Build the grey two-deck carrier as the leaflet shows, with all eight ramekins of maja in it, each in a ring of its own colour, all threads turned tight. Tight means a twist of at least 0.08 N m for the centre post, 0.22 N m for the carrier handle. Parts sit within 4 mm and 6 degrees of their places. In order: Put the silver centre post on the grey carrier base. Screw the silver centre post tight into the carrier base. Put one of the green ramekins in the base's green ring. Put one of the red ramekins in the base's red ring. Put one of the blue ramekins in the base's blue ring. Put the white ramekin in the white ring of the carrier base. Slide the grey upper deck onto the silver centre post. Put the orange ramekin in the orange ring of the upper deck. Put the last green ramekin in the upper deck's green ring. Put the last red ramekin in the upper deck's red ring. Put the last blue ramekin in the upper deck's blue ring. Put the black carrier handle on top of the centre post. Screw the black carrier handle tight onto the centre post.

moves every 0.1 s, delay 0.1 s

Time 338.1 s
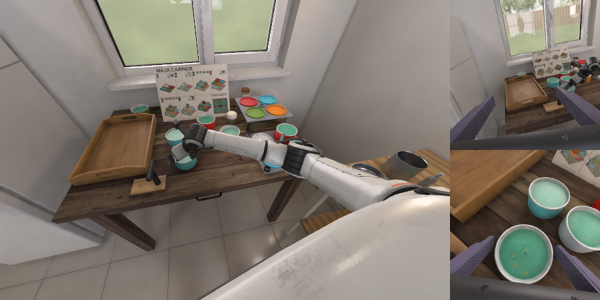C545 R449628368460581543574500567128e548576318 L387551250495523597600501505128e423602169

R501500500500500500463
hold
hold
hold
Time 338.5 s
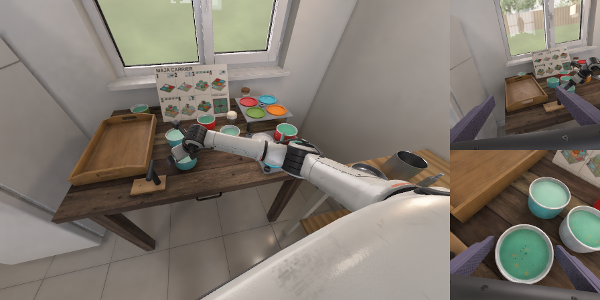C545 R450628368460581543574500567128e549576318 L387551250495523597600501505128e423602169

hold
hold
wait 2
R500490501
R501482501
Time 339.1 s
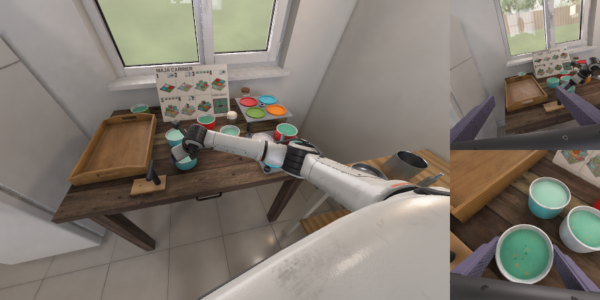C545 R450628368460581543574500567104e549576318 L387551250495522597600501505128e423602169

R508479501500501501500
R519484500500502500500
R534489502500506500500
R544491502500512500500
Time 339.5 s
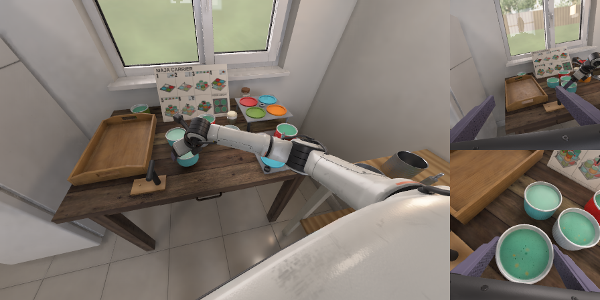C545 R454621368461581544575500566104e553574319 L387551250495523597600501505128e423602169

R552493503500517500500
R555493503500521500500
R557494503500522500500
R557494503500522500500
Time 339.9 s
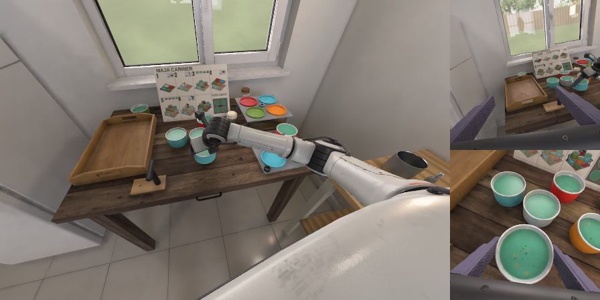C545 R476618369473581552589501546104e567575318 L387551250495522597600501505128e423602169

R558494503500523500500
R558494503500523500500
R558494503500523499500
R558494502500523499500
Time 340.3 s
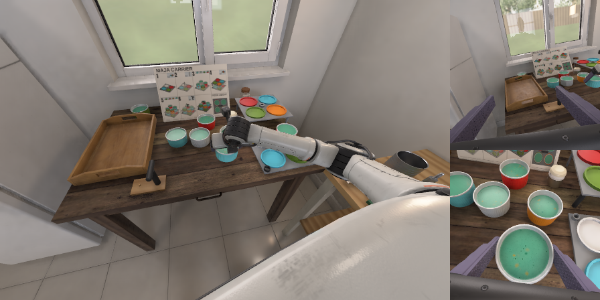C545 R502616371491581558599501513104e580574315 L387551250495522597600501505128e423602169

R558495501500523500500
R558496501500522500500e524490492
R558499501500522499500e525483495
R557501500500522499500e524483494
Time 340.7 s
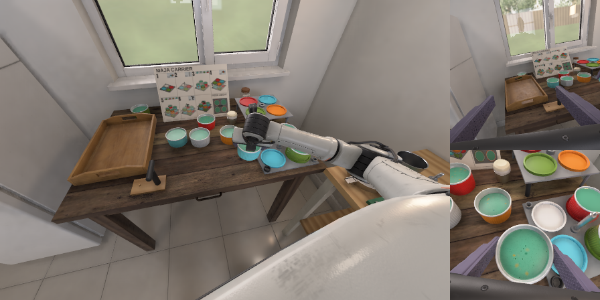C545 R527615371511582557598501479104e591571311 L387551250495522597600501505128e423602169

R552503499500518500500e523488490
R545506499500513500500e522490488
R532509499500507499500
R518509499
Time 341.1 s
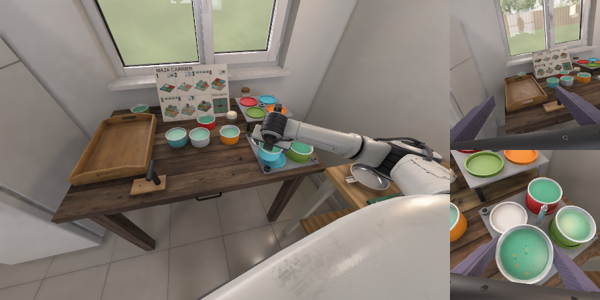C545 R551617372526582551588501453104e602565307 L387551250495523597600501505128e423602169

R508506499500501500500
hold
hold
hold
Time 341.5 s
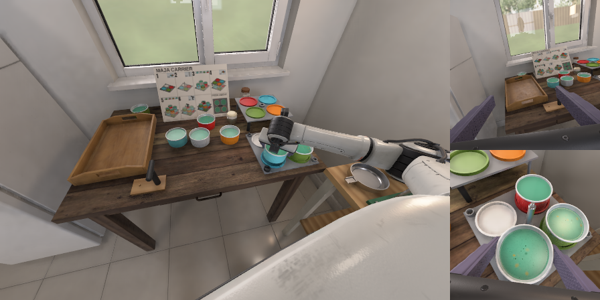C545 R556620371528582551587501451104e605564305 L387551250495523597600501505128e423602169

hold
R499504500500499499500
R499509500
R499510500
R500507500
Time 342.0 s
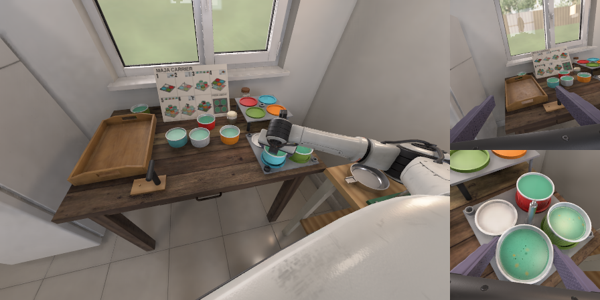C545 R555622372528581551587500452104e604565305 L387551250495523597600501505128e423602169

R500505499
R500503499500500500515
hold
hold
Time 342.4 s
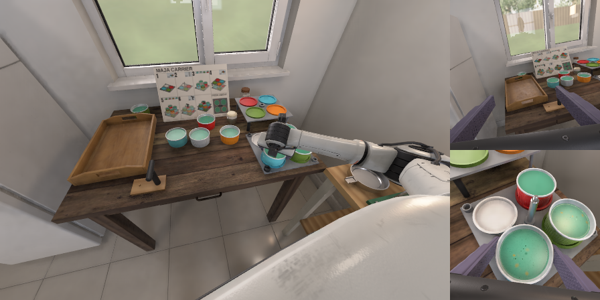C545 R555625372528581551587500451104e604566304 L387551250495523597600501505128e423602169

hold
hold
hold
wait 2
R499489500
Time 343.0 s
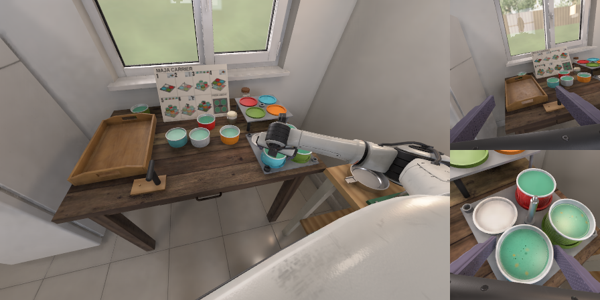C545 R555625372528581551587500451119e604566304 L387551250495523597600501505128e423602169

R499478500
R500473500
R499473500
R492478496500499499500
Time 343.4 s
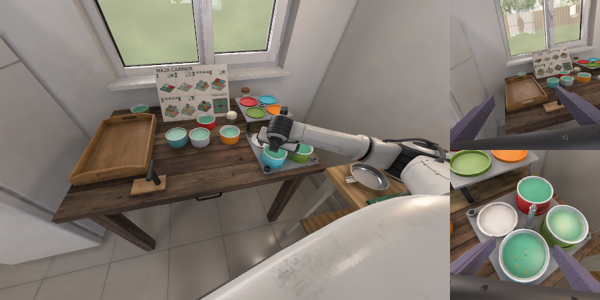C545 R555617372528581551588500452119e604564305 L387551250495522597600501505128e423602169

R482483493500497499509
R467488488500492500500
R455491484500487500500e484500513
R451492483500482500500e485496513
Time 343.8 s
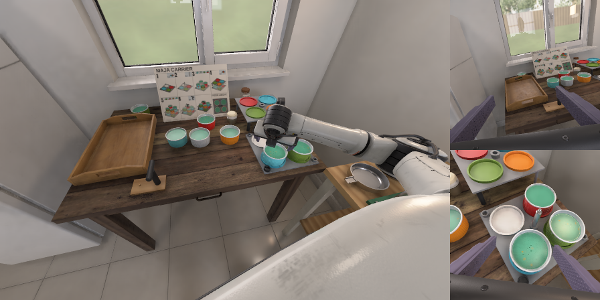C545 R547609368525581553590500457119e600564308 L387551250495523597600501505128e423602169

R451494483500478500500
R451496482499476500500
R451496482499475500500
R451497482500475500500
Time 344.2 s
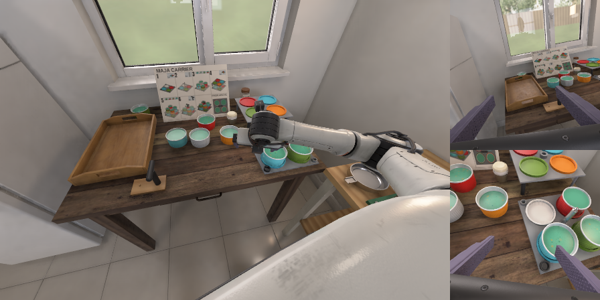C545 R525606360508581558599499488128e593564313 L387551250495523597600501505128e423602169

R451497482500476501500
R451497481499476501500
R451497481499476501500
R452497481500476501500
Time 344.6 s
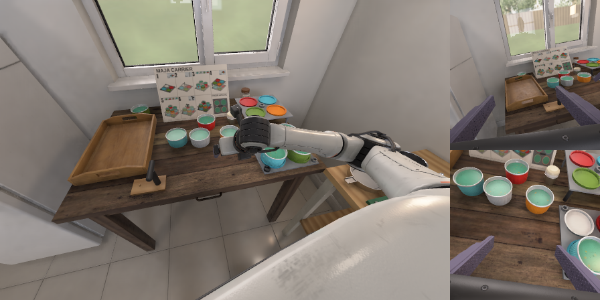C545 R503605352486582556597499526128e586567316 L387551250495523597600501505128e423602169

R452498480500475500500
R452498479500475500500e480498508
R452497479499476501500
R453497479499476501500
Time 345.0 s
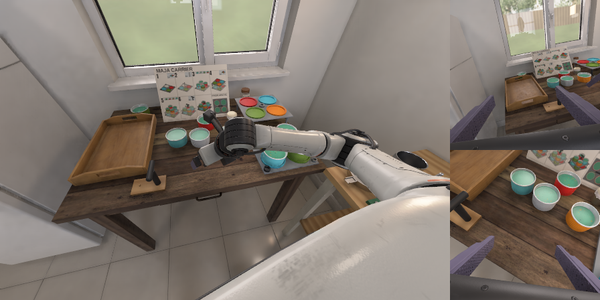C545 R481604343466582547580499560128e577567320 L387551250495523597600501505128e423602169

R453497479500476500500
R453496479500476500500
R453496478500476501500
R453497478500476501500
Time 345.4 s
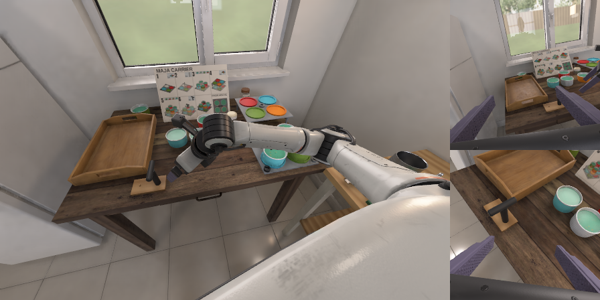C545 R460602333452582531552499585128e565567323 L387551250495523597600501505128e423602169

R454497478499476500500
R454495479499480501500
R456496480500486501500
R465497484500492500500
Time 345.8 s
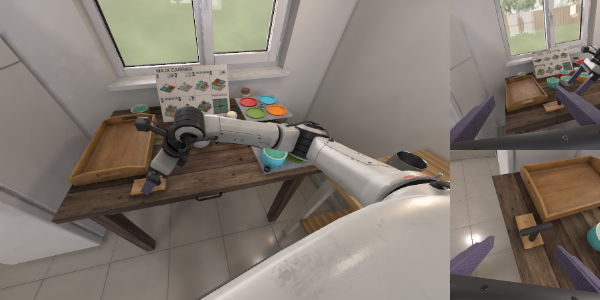C545 R439601323444582511520500598128e549565324 L387551250495523597600501505128e423602169

R476498489500497500500
R489499495
R497500499500500501500
hold
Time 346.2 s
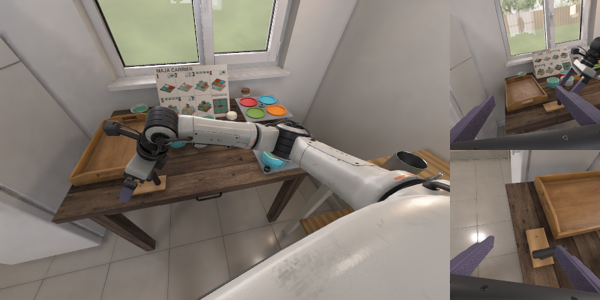C545 R428600318443582507512500599128e538564322 L387552250495523597600501505128e423602169

hold
B501500500
B507500502
B519500505
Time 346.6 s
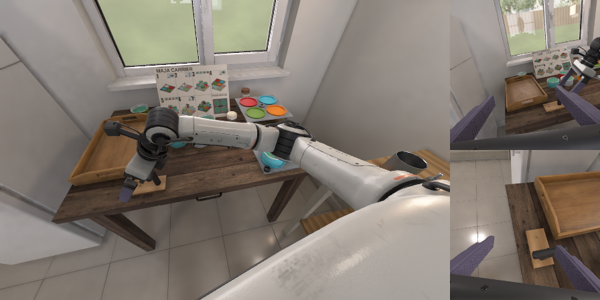C545 R428600318443582507512500599128e538564322 L387551250495522597600501505128e423602169

B533500509
B545501512
B553501515
B558501516
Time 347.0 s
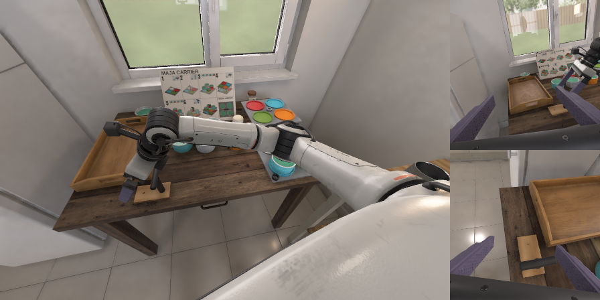C545 R428600318443582507512500599128e538564323 L387551250495522597600501505128e423602170

B559501516
B557501516
B551500515
B543500512
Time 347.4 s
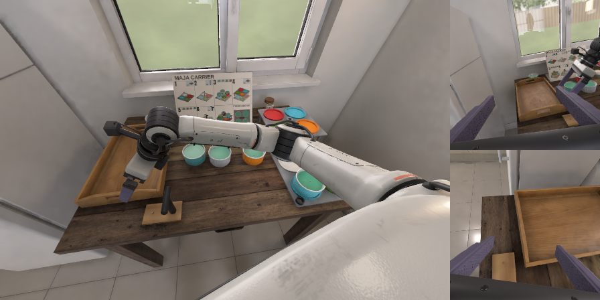C545 R428600318443582507512500599128e539564322 L387551250495523597600501505128e423602169

B532500508
B519500505
B506500501
B500500492
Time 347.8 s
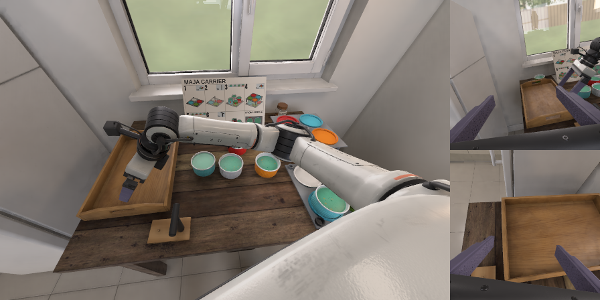C545 R428600318443582507512500599128e539564322 L387552250495523597600501505128e424602169

B500500479
R501500501 L500500501 B502500467
L500500502 B504500456
B505500446
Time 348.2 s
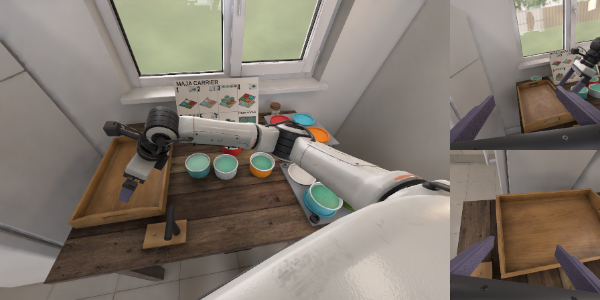C545 R428600318443582507512500599128e539564322 L387551250495523597600501505128e423602169

R500500501 B505500438
L500500501 B505500432
R501500500 B505500428
B505500426
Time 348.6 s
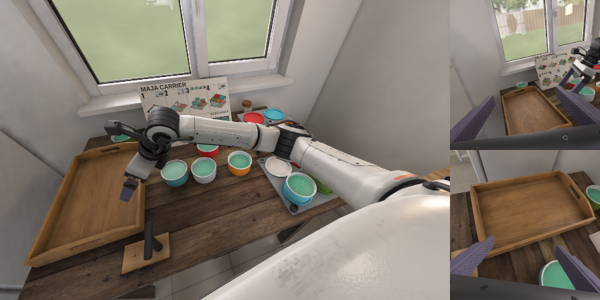C545 R428600318443582507512500599128e539564322 L387551251495523597600501505128e423602169

B506499427
B506499430
B505500435
B504500442
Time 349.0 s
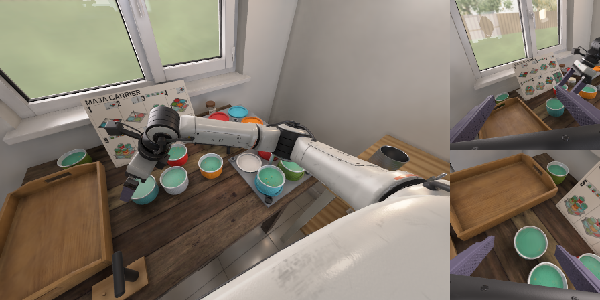C545 R428600318443582507512500599128e539564322 L387551251495523597600501505128e423602169

B503500451
B502500461
R499500500 L500500499 B502500472
R499500499 B501500485
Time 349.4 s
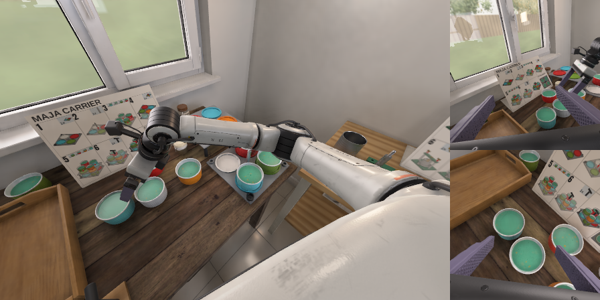C545 R428600318443582507512500599128e539564322 L387551251495523597600501505128e423602169

R499500499 L500500499
hold
L500500499
hold
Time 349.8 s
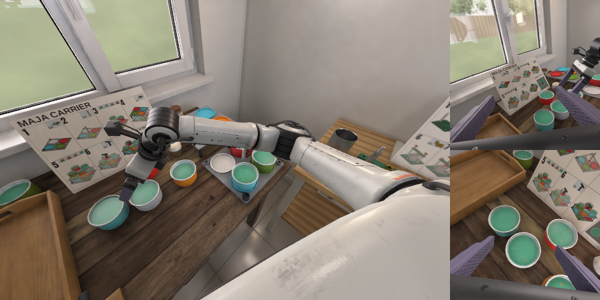C545 R428600318443582507512500599128e539564322 L387551250495522597600501505128e423602169

hold
hold
R498509500
R495520501
R494526501
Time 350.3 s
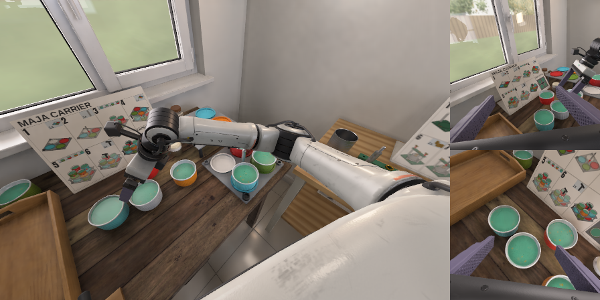C545 R427601318443582507512500599128e539565322 L387551250495522597600501505128e423602169

R494527501
R494527501
R493527501
R493528501500501501500
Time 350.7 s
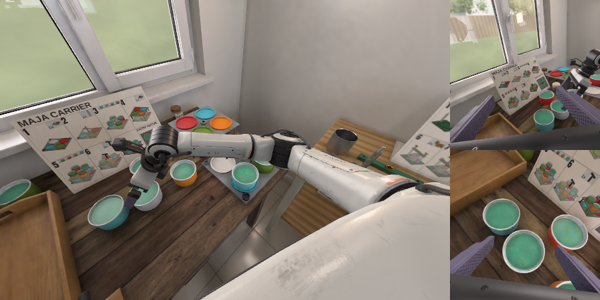C545 R425613319443582507512500599128e537570319 L387551250495523597600501505128e423602169

R494527502
R495524501
R495520501
R497511501
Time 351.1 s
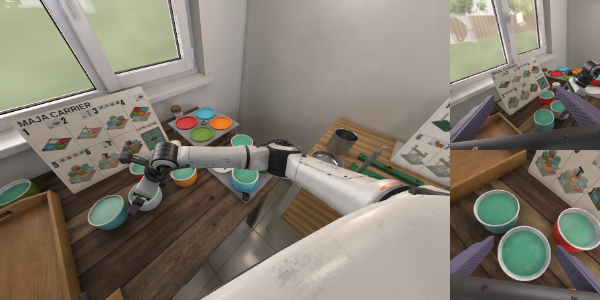C545 R422625319442581507513500599128e536575316 L387551250495523597600501505128e423602169

hold
hold
R501501500500500500463
hold
R500500500
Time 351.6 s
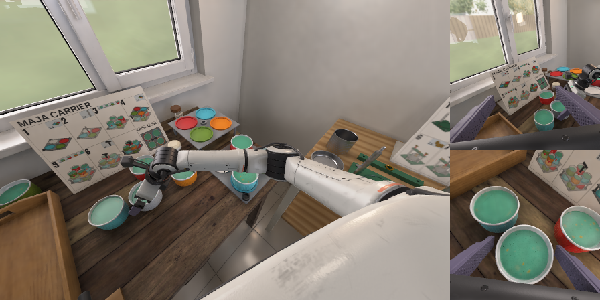C545 R421628319442581507513500599128e535576315 L387551250495523597600501505128e423602169

hold
hold
hold
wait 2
R500488500
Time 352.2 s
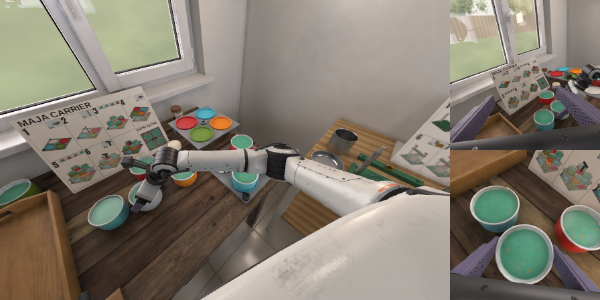C545 R421628319442581507513500599104e535576315 L387551250495523597600501505128e423602169

R501476501500501500500
R506465504500504500500
R515461509500509500500
R525465515500516501500
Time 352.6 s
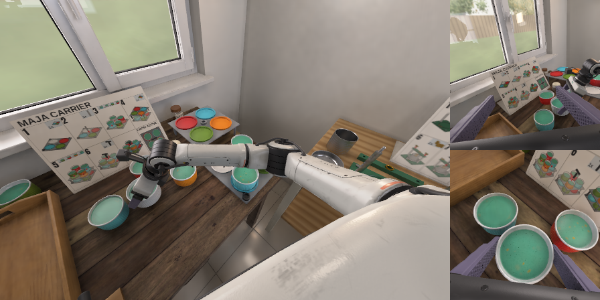C545 R423620320443582509516500599104e536572317 L387551250495523597600501505128e423602169

R532472520500523500500
R536480523500525500500
R537485525500525500500
R539491525500526500500
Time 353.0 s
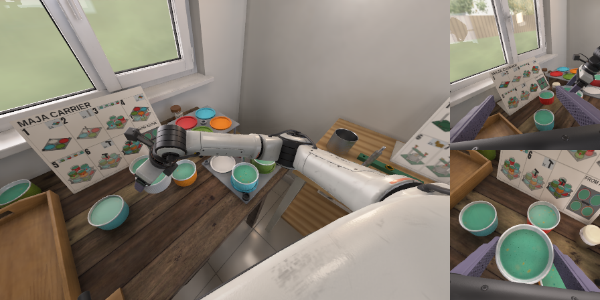C545 R436608328448582526545500589104e543570321 L387551250495522597600501505128e423602169

R539494525501526500500
R540497525501526500500
R541499525500526500500
R541501525500526500500e513497502
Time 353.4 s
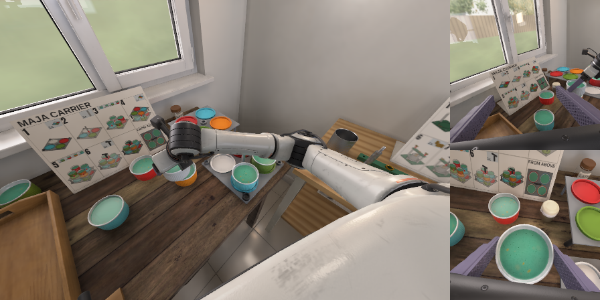C545 R453605339462581544576500565104e550570321 L387551250495522597600501505128e423602169

R541502524500526500500e514484508
R540503523500526500500e514476511
R541504523500526500500e512475510
R540508523500525499500e510480507
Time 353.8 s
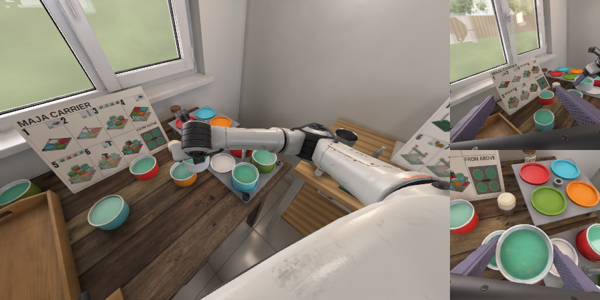C545 R471607350483581555596500529104e556565324 L387551250495523597600501505128e423602169

R539511522500525499500e508485505
R537515520500523500500e509495501
R534519519500519500500e511503498
R524520513500511500500
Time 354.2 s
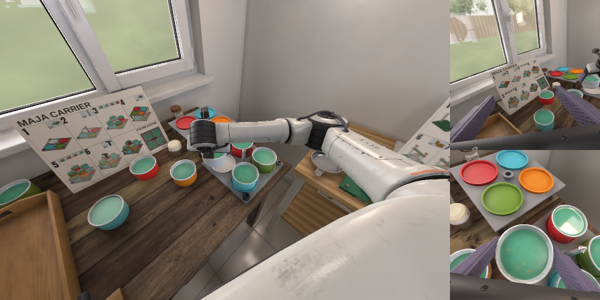C545 R489612361505582558600500492104e561559326 L387551250495523597600501505128e423602169

R513517507501505500500
R505509502
hold
hold
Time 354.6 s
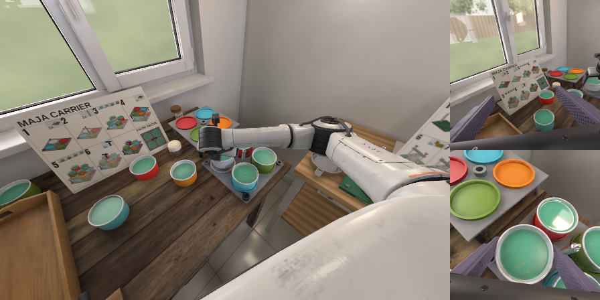C545 R496620365511581557598500481104e563562325 L387551250495523597600501505128e423602169

hold
hold
hold
R499498500
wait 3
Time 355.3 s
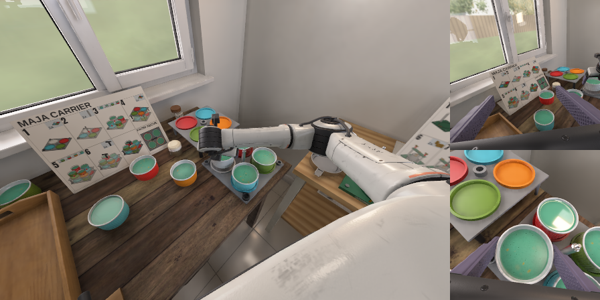C545 R496620365511581557598500481104e563562325 L387551250495523597600501505128e423602169

R500505499500500499500
R500511499
R500512499
R500508500
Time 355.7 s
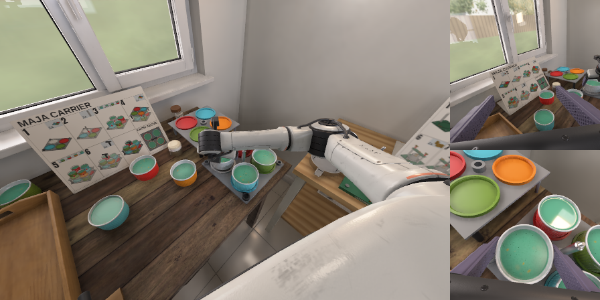C545 R496623365512581557598499481104e563563324 L387551250495523597600501505128e423602169

R500505500
R500503500500500500515
hold
hold
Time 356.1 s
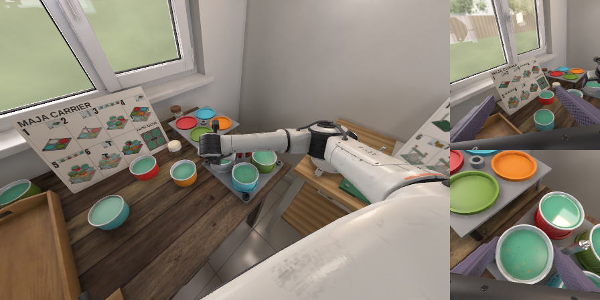C545 R495626365511581557598500481104e563564324 L387551250495523597600501505128e423602169

hold
R500500499
hold
hold
hold
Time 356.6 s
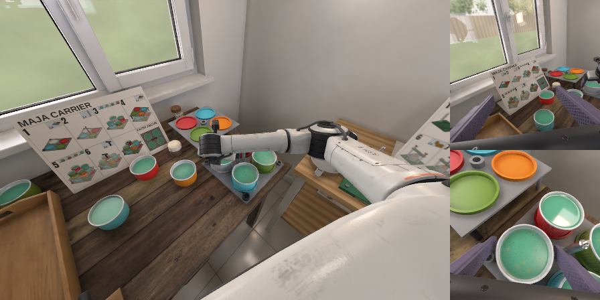C545 R495626365512581557598500481119e563564324 L387551250495523597600501505128e423602169

hold
hold
R501501500
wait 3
R500489500
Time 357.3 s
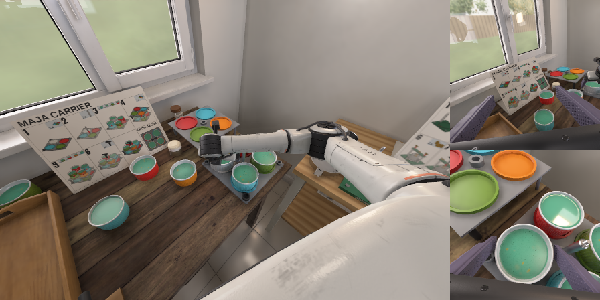C545 R496626365512581557598500481119e563564324 L387551250495522597600501505128e423602169

R500478500
R500471500
R500469500e501480507
R500470501e500475508
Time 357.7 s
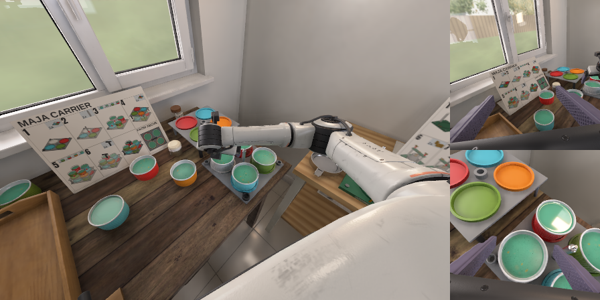C545 R496616365511581557598500481119e563561325 L387551250495523597600501505128e423602169

R498473502499499500500e499478506
R491478509499496500500e498487503
R484483519499491501460e498491502
R477489531499482502460e502490502
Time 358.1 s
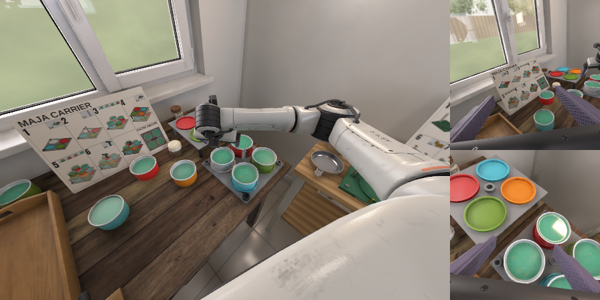C545 R493605368508582557599500486119e563552328 L387551250495522597600501505128e423602169

R473494542500474503460
R473498549502470503500
R474500552505469504460
R475500552508469505463
